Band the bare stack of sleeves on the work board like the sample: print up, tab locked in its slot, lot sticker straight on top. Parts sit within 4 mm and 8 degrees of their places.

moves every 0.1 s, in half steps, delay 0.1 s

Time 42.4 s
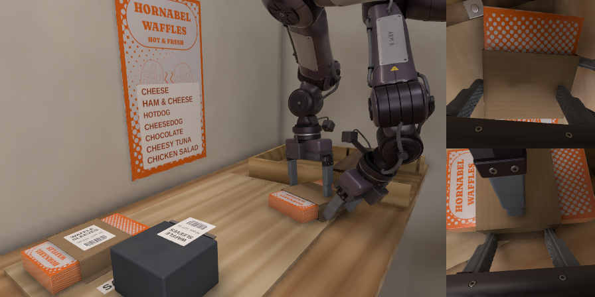C513 R561576410471584546585500553064e588461426 L551570427505599490552489416099e528468368

L503508492
L503506492
hold
L503506492
hold
L503506492498500499500
hold
R501498496 L501502496
R505494489 L498496499
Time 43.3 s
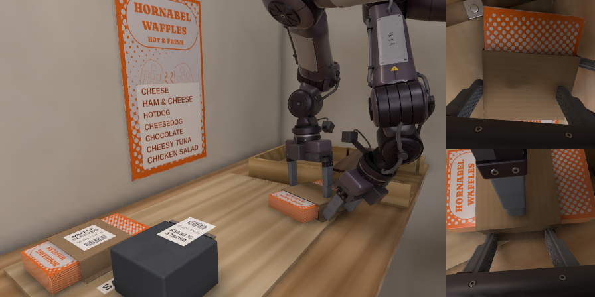C513 R561576410471584546585500553064e587461425 L551570427506599490552488416098e528468369

R509476482 L494474506
R510460481 L489450510500498500493
R509470487 L473432497503486502500
R504490493 L451426480508470505477
L434440462512450510500
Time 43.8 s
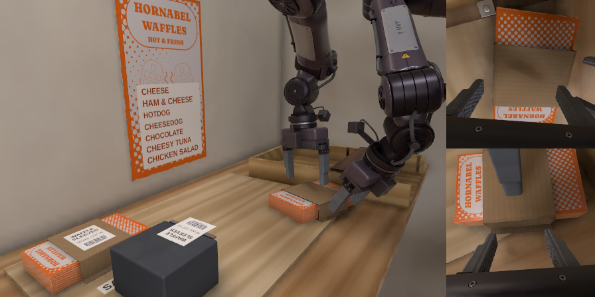C513 R563570407471584546585501553064e587458424 L546559428505600492559490420092e522460364

L427460447513434516474
L425474439514430519500
R501492498498500499485 L427480436512428522483e449478440
R497460508488500492500 L428488431507428522500e473464454
R490426522475502484462 L430494428505428522487e485464464
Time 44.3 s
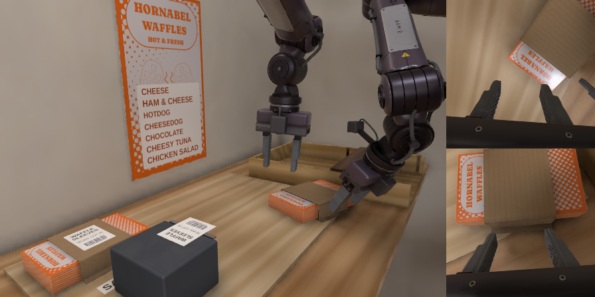C513 R563569407472585545585500553064e592454428 L526550413490599503594511469044e505453347

R479422543463502476500 L430498428501428524500e495468478
R467438557455500473460 L431502426498428525500e502478489
R457450570452498471460 L431508423494428524500e507484500
R453460572452498471466 L433512420490428522500e510492507
R454472570452500471500 L436516422488430521500e510500511
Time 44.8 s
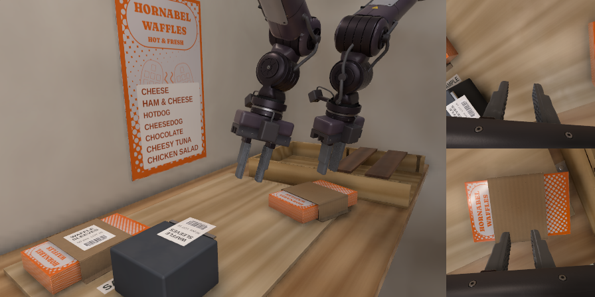C513 R554551422494599510585499553013e617445441 L506551393470594487588533534032e505446343

R459484566454500472500e442518479 L442520424488434518497e510506518
R460500560460500476500e415524466 L451524432490446515500e503516514
R466518552467500481500 L462526441491458511500
R478520533477500487500 L475522457493472507500
R488508514 L489510481
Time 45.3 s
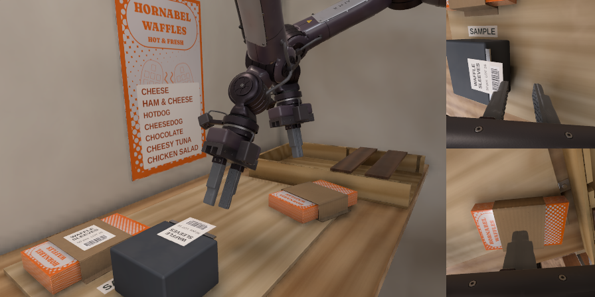C513 R543552439517595473585500553000e598454433 L492557375470587462555548568029e505450344

hold
hold
hold
hold
hold
